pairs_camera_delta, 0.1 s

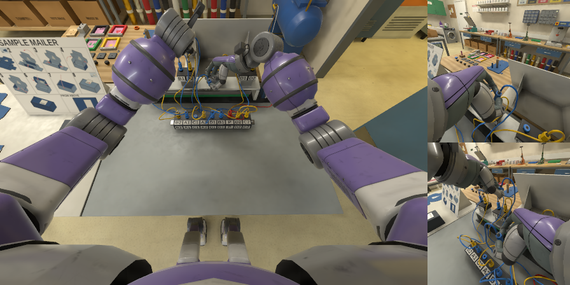R -19 -210 529, -53 63 56, -44 -78 45, 2, tips 17 34 106, 18 58 108, 7 45 63, -10 43 56. L -92 -336 524, 35 -10 93, 78 59 -23, 3, tips 18 -34 107, 18 -58 108, 7 -45 63, -10 -43 56. Base. Head 0 63. Camera 559, 0 -45 -89

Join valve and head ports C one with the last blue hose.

R: position x=-42 y=+18 z=+33 rotation rx=-1.0 ry=-4.7 rz=+1.2 grip=-2 thumb thumb_x=+1 thumb_y=+9 thumb_z=-4 index index_x=+2 index_y=-9 index_z=-4 middle middle_x=+0 middle_y=+0 middle_z=+0 ring ring_x=+0 ring_y=+0 ring_z=+0 | L: position x=+28 y=-10 z=+21 rotation rx=+2.8 ry=+2.9 rz=-4.0 grip=-3 thumb thumb_x=+1 thumb_y=-7 thumb_z=-3 index index_x=+1 index_y=+6 index_z=-3 middle middle_x=+0 middle_y=+1 middle_z=+1 ring ring_x=+0 ring_y=+0 ring_z=+0 | head pan=+0.1 tilt=-0.2
